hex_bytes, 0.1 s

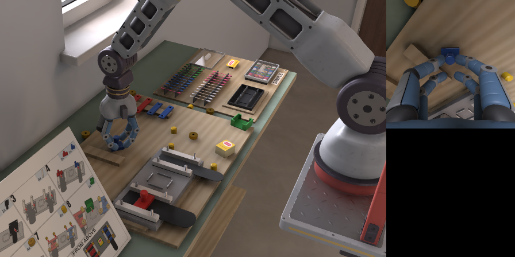R -151 850 1179, -1 100 0, 90 1 44, 15, tips 18 -16 146, 18 15 146, -18 14 146, -18 -15 145. Camera 899, 4 56 83, 100 -6 0

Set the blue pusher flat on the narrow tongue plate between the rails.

800800800800800800FFF8008157F28007E37ED8007DD7F08008227F0
